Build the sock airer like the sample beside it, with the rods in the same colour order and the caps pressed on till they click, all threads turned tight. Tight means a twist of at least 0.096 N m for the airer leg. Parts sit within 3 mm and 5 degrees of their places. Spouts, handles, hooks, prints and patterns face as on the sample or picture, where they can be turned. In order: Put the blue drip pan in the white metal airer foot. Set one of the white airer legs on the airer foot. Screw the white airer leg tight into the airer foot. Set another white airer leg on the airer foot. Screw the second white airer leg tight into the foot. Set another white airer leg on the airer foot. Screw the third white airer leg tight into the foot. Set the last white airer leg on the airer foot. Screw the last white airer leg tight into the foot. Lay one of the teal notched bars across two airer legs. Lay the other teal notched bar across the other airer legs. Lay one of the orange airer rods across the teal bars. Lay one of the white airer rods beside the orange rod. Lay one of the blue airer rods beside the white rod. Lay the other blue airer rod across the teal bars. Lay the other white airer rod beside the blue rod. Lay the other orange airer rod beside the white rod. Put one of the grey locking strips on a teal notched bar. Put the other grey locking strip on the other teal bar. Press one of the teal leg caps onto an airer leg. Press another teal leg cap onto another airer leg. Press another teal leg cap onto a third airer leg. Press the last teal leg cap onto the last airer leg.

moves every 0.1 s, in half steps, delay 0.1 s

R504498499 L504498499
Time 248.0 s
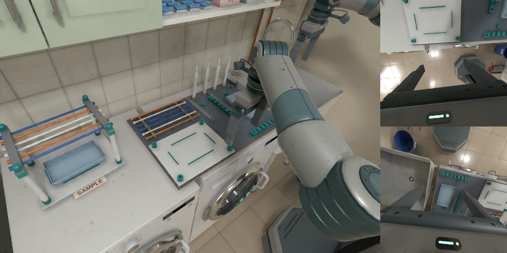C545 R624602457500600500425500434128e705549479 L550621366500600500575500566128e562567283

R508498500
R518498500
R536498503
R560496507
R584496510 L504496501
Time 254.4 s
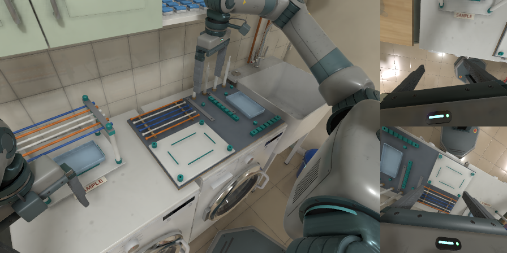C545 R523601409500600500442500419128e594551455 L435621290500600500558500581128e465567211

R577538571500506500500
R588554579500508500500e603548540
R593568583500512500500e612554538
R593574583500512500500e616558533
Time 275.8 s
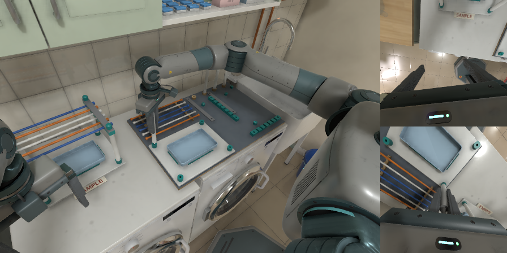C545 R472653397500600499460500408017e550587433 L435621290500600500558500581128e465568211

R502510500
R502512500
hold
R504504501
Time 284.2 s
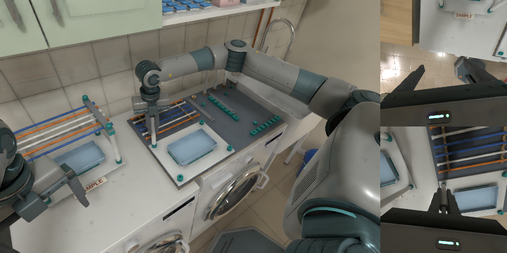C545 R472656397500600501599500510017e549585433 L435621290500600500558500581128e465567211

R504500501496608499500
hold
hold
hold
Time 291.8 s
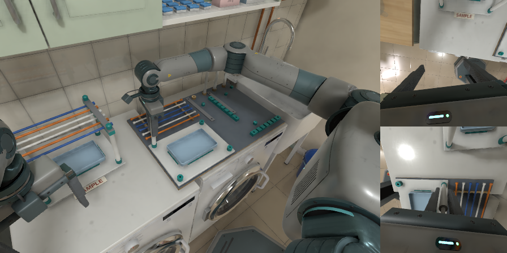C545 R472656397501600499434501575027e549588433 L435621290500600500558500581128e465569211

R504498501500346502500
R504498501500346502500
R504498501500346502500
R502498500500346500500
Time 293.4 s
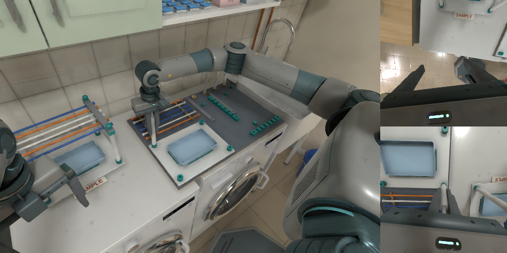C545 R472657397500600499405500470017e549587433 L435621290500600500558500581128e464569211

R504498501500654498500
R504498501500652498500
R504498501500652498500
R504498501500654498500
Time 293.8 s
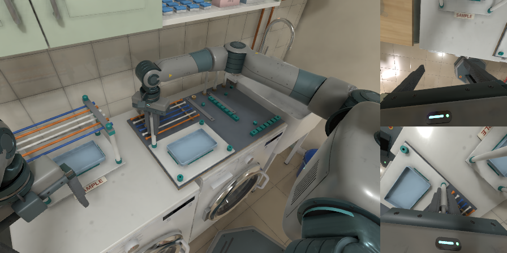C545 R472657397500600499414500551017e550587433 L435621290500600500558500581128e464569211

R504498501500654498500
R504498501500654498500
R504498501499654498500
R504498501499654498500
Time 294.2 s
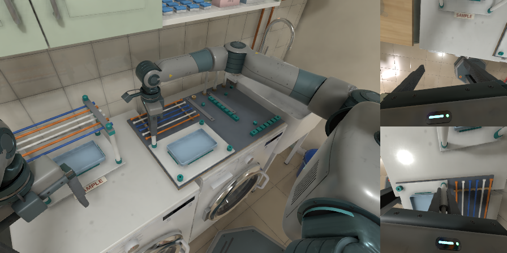C545 R472657397499600500480500598017e550587434 L435621290500600500558500581128e464569211

R504498499499654498500
R504498499499652498500e492496492 Le497502505
R504498499499652498500
R504498499499652498500
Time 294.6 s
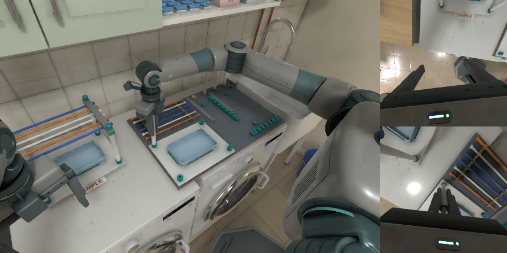C545 R472657397499600500559500581017e550587433 L435621290500600500558500581128e464569211

R504498499499654498500
R504498499497654497500
R504498499496654499500
R504498499496646499500
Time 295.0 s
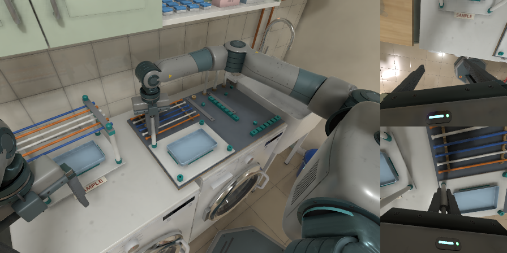C545 R472657397500600501599500510017e549586433 L435621290500600500558500581128e464569211

R502498499498606500500
R502498499498562500500
hold
hold
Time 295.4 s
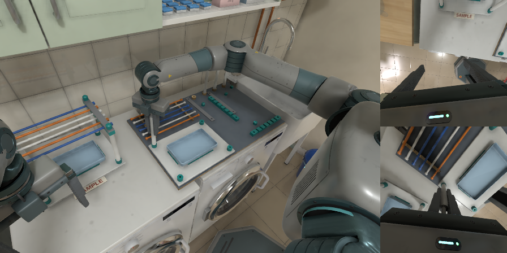C545 R472657397500600501590500456017e549586433 L435621290500600500558500581128e464569211

hold
hold
R502498500496454499510
R504498501496408499500
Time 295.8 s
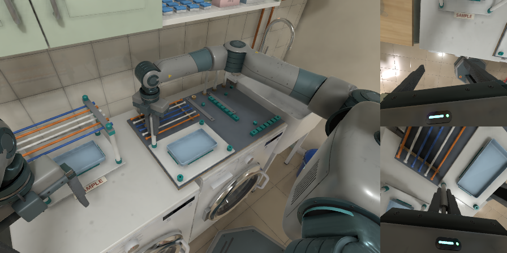C545 R472657397500600501589500455017e549586433 L435621290500600500558500581128e464569211

R504498501496370501500
R504498501498354501500
R504498501500348502500
R502498499500346502500
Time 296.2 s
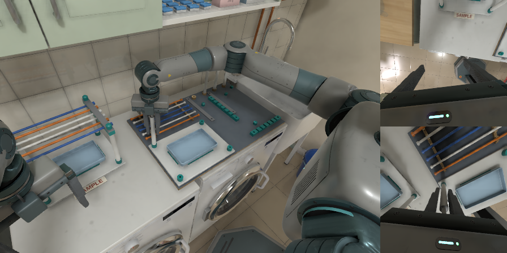C545 R472657397501600499598500520027e549587433 L435621290500600500558500581128e464569211

R502498499500346502500
R502498499500348502500
R504498501500348502500
R504498501500348502500
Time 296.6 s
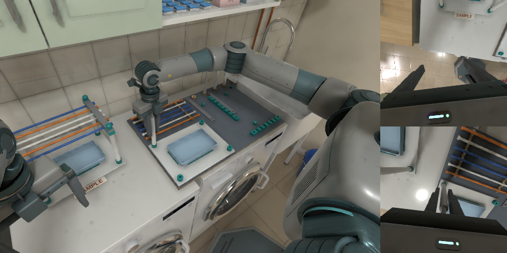C545 R472657396500600500551500586027e549587433 L435621290500600500558500581128e464569211

R504498501500346500500
R502498500500346500500
R502498500498346500500
R502498500498346501500
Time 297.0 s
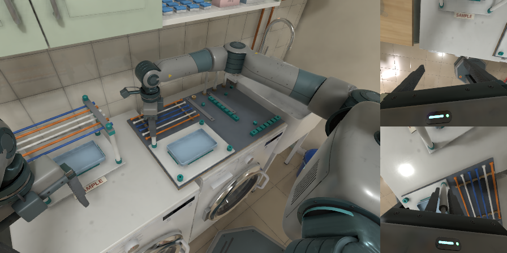C545 R472657397501600500471500596027e549587433 L435621290500600500558500581128e464569211

R504498501498348501500
R504498501500348502500
R504498501500348502500
R504498499500346502500
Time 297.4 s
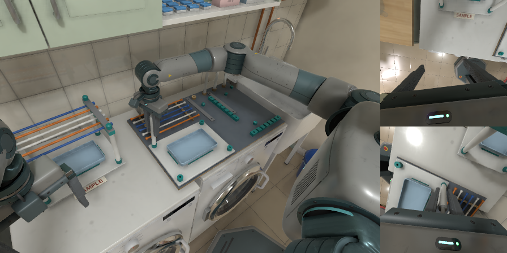C545 R472657397500600499410501543027e549588433 L435621290500600500558500581128e464569211

R504498499500346502500
R504498501500346500500
R502498500500346500500
R502498500500346500500
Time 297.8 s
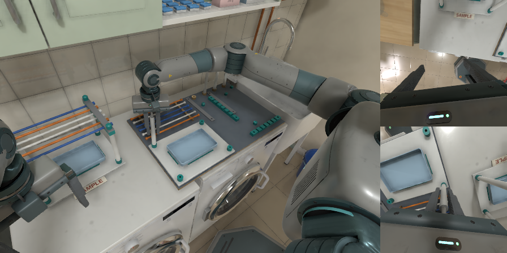C545 R472657397500600499408500461027e549588433 L435621290500600500558500581128e464569211

R502498499500348502500
R504498501500362502500
R504498501500440500500
R504498501500530500487
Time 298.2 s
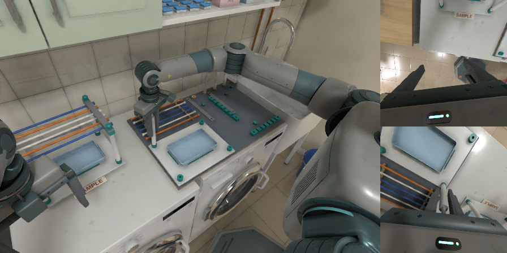C545 R472657397500600499463500407027e549588433 L435621290500600500558500581128e464569211

R502498500500602500500
R502498500500636500500e497496497
R502498500500648500495
R502498500500652500500
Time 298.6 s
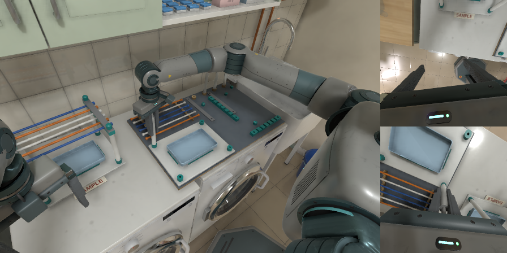C545 R472657397501600499424500434017e549588433 L435621290500600500558500581128e464569211

R504498501500652498500
R504498501500654498500
R504498501500654498500
R504498501500654498500
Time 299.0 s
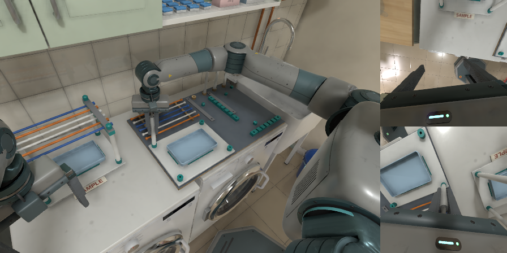C545 R472657397500600499401500512017e550588433 L435621290500600500558500581128e464569211

R504498501500654498500
R504498501500652498500
R504498501500652498500
R504498501499652498500
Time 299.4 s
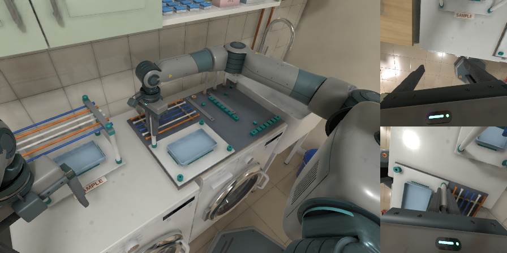C545 R472657397500600500442500581017e550588433 L435621290500600500558500581128e464569211

R504498501499654498500
R504498501499654498500
R504498499499654498500e491496494
R504498499499654498500
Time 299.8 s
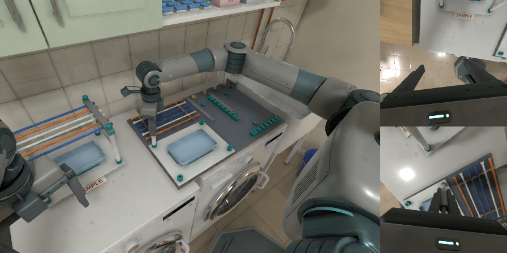C545 R472657397499600500521500598017e550587433 L435621289500600500558500581128e464569211

R504498499499654498500
R504498499499654498500
R504498499499652498500
R504498499497652497500
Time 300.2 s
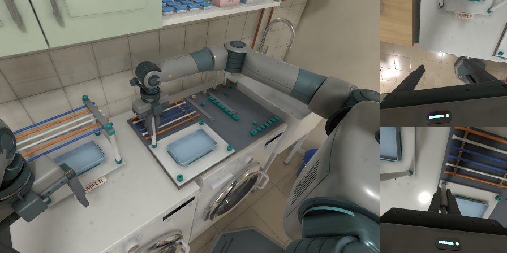C545 R472657397500600500587500549017e549587433 L435621290500600500558500581128e464569211

R504498499496654499500
R504498499498646500500
R502498499498608500500
hold
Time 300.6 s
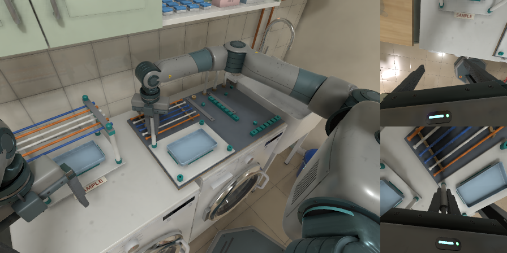C545 R472657397500600501596500471017e549586433 L435621290500600500558500581128e464569211

hold
hold
hold
hold
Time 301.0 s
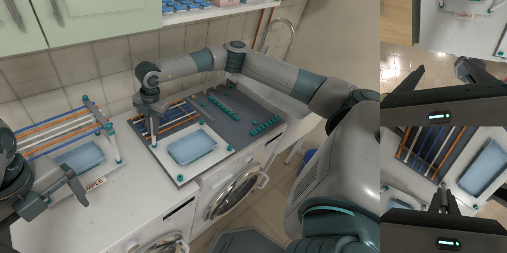C545 R472657397500600501589500455017e549587433 L435621290500600500558500581128e464569211

R502498500498454500510
R502498500496408499500
R504498501496370499500
R504500501498356501500
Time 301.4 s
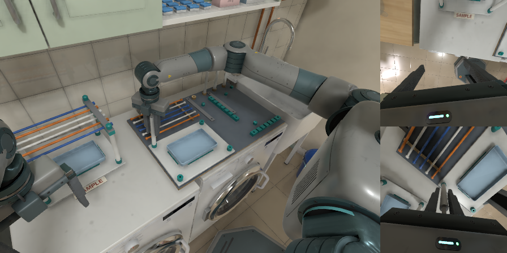C545 R472657397501600500598499480027e549587433 L435621289500600500558500581128e464569211

R504498501498350501500
R504498501500348502500
R504498501500346502500
R502498500500346502500
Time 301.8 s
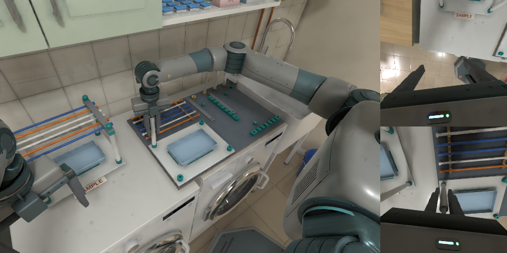C545 R472657397501600499582500558027e549587433 L435621290500600500558500581128e464569211

R502498500500346502500
R502498500498348501500
R504498499498348501500
R504498499498348501500
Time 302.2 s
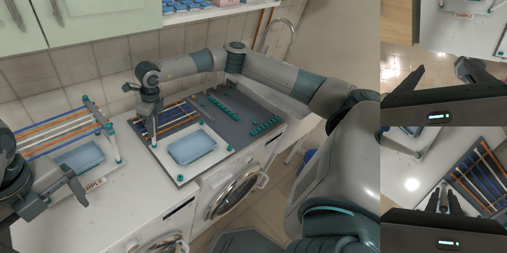C545 R472657397501600499512501599027e549588433 L435621290500600500558500581128e464569211

R504498501500346502500
R504498501500362502500
R502498500500438500500
R502498500500526500487
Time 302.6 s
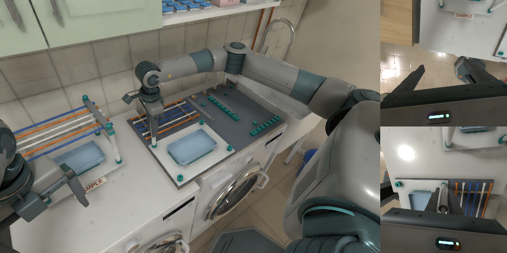C545 R472657397500600499438501578027e549588433 L435621290500600500558500581128e464569211

R502498500500596500500
R504498501500630500500e497496497 Le499500506
R504498501500642498495
R504498501500646498500
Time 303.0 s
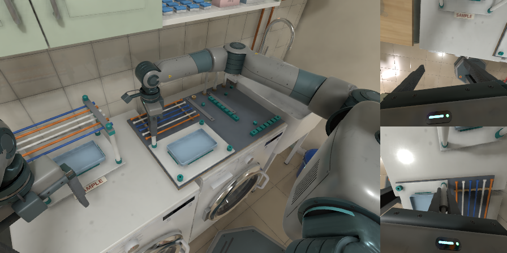C545 R472657397500600500478500598017e549587433 L435621289500600500558500581128e465569211

R504498501500648498500
R504498501500648498500
R504498499500648498500
R504498499499648498500
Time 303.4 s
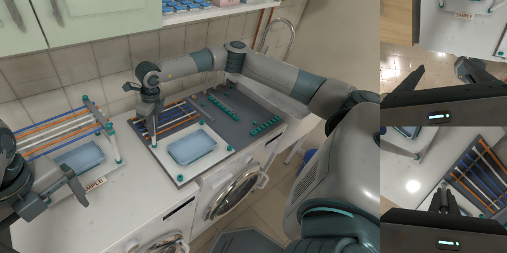C545 R472657397500600500554500584017e549587433 L435621290500600500558500581128e465569211

R504498499499648498500
R502498500500642500500
R502498500502606500500
hold
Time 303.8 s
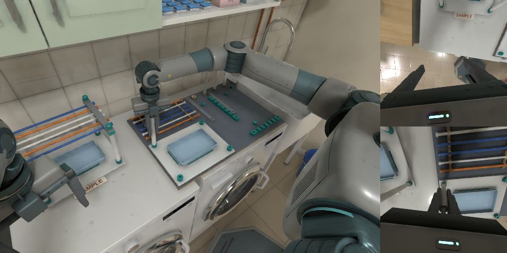C545 R472657397500600499598500522018e550587433 L435621290500600500558500581128e465569211

hold
hold
hold
hold
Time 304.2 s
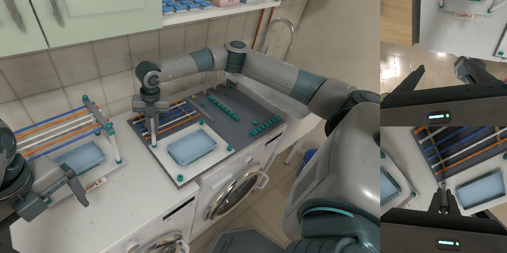C545 R472657397500600500600500504017e549587433 L435621290500600500558500581128e465569211

R504498501500502500513
hold
hold
hold
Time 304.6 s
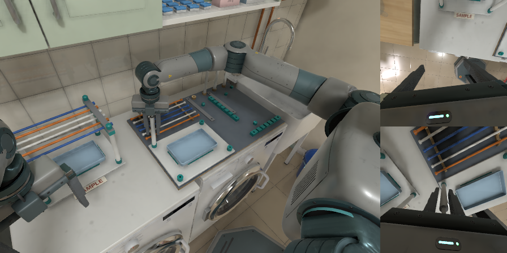C545 R472657397500600500600500504030e549587433 L435621289500600500558500581128e465569211

R503498513 Le497490503
R503498530
R504498561
R511500589500498500500
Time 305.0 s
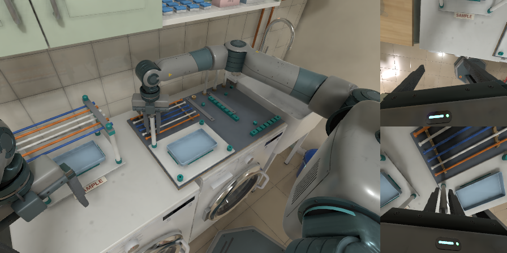C545 R472657400500600500600500504030e550586434 L435621290500600500558500581128e465567211

R529496614498492500500
R553494626498486500500
R577492628500482500500
R595492622500478500503
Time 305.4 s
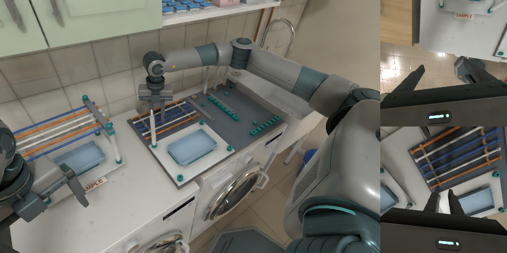C545 R478657419501600499600499509030e560586443 L435621290500600500558500581128e465567211

R605494619500476500500
R608498613500476500500
R610502612500474500500
R612504612502474500505
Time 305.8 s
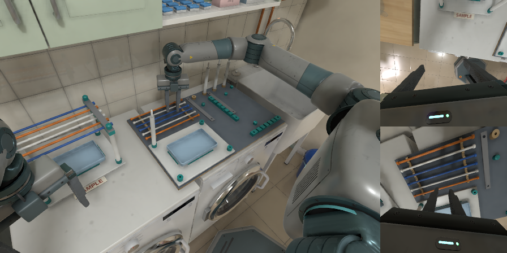C545 R494656437500600499597500522033e578586454 L435621290500600500558500581128e465567211

R613506610502474500500
R615504611500476500503
R613506610500476500500e611500536
R612506612500476500503
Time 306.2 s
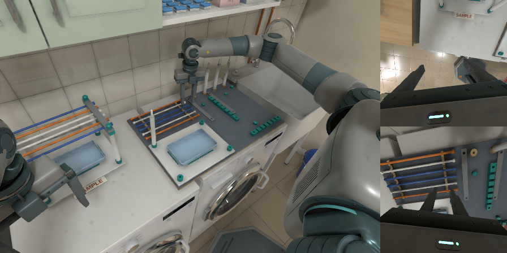C545 R512657455500600499593500536041e597587462 L435621290500600500558500581128e465567211

R611506610500476500500
R613508610500476500500
R612508612500474500500
R608508611502474500500
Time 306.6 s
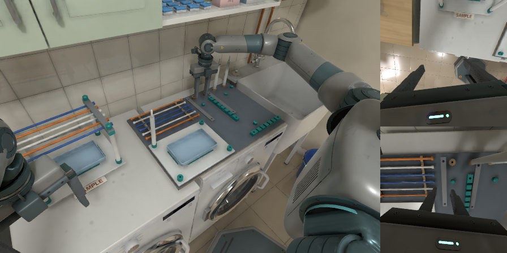C545 R529659473500600499588501548044e614587466 L435621290500600500558500581128e465567211

R598508605502476500500
R580506594502480499500
R552504575502486499500
R524502553
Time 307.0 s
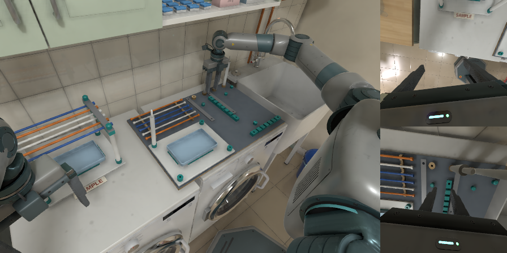C545 R542660488500600500581500558044e625588466 L435621290500600500558500581128e465567211

R507500531500496500500
hold
R501498504
hold
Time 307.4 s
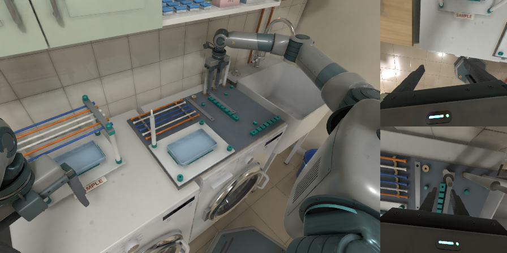C545 R543661492500600500580500560044e624588466 L435621290500600500558500581128e465567211

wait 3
R500498498
R499498498
hold
hold
R500498498
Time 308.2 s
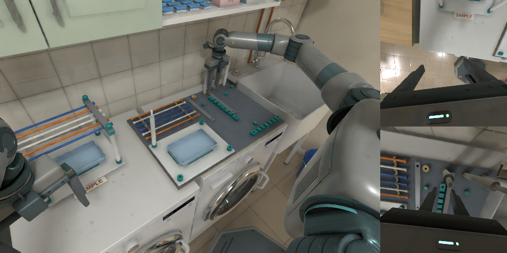C545 R543661492500600500580500560044e624588466 L435621290500600500558500581128e465567211

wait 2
R497498503
R491498512
R481498528
R471498540e450496496
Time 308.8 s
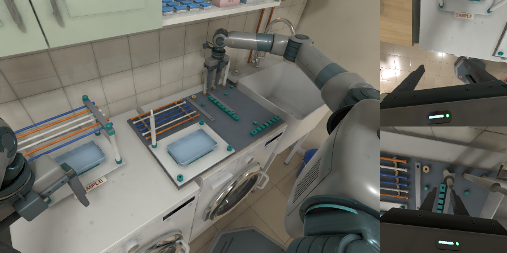C545 R542661493500600500580500560044e622588466 L435621290500600500558500581128e465567211

R465498549
R465496549502500500500
R471498540
R480498530
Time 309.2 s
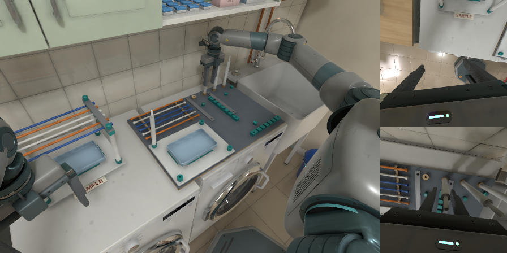C545 R536660501500600499580500560044e613588465 L435621290500600500558500581128e465567211

R489498518
hold
hold
hold
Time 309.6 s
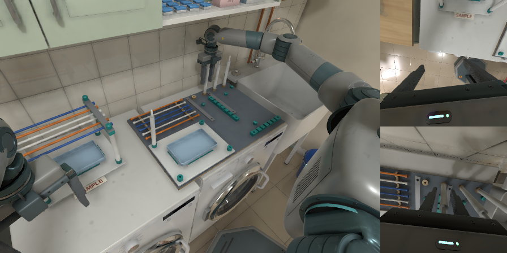C545 R534660504500600500580500560044e610588465 L435621290500600500558500581128e465567211

R500498498500500500470
hold
hold
R502498499500500500495
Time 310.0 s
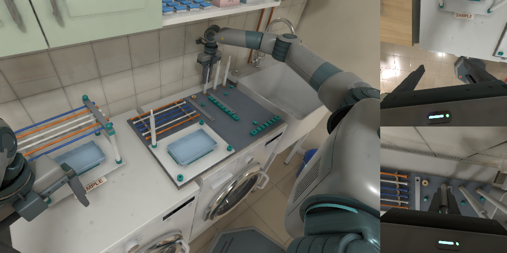C545 R534660504500600500580500560017e610588465 L435621290500600500558500581128e465567211

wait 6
R502486499
R502474499500498500500
R500464490500492500500
R498460475500480500500
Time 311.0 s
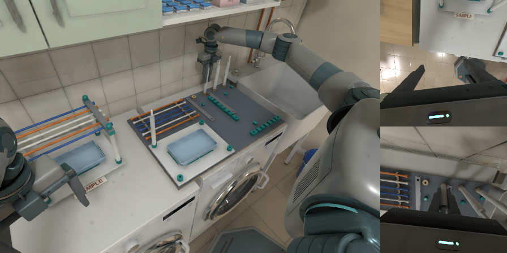C545 R534658504500600500580500561017e610587465 L435621290500600500558500581128e465567211

R491462444500456500500
R484468416500430500500
R477474391500410500500
R475480376500398500500
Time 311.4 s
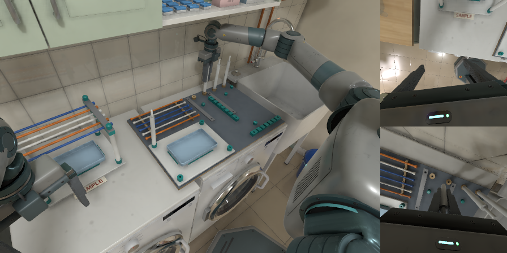C545 R532653493500600501557499582017e613585465 L435621290500600500558500581128e465567211

R474482370498394500500
R473486366498392500500e486492499 Le499500506
R474486364498392500500e478490497
R474488362498390500500
